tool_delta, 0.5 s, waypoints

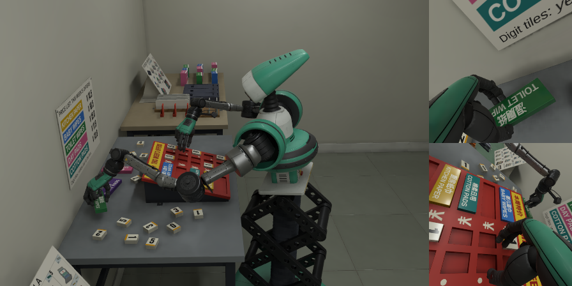R -154 831 1829, -18 98 -1, -39 -8 -92, 47, tips 15 16 124, 24 78 126, 6 78 125, -10 40 66, -21 39 59. L -489 905 1474, 0 100 -1, 94 1 34, 41, tips 15 -18 124, 24 -74 125, 7 -74 125, -9 -40 60, -21 -40 55. Base. Camera 967, -1 41 91, 100 2 0

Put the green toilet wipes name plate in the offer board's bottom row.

R357496497505506564499t500501500i500499500m500500500r500500501l500500499 L497599413505501574486t501486498i500508499m499507499r500499497l500498496 B500500500
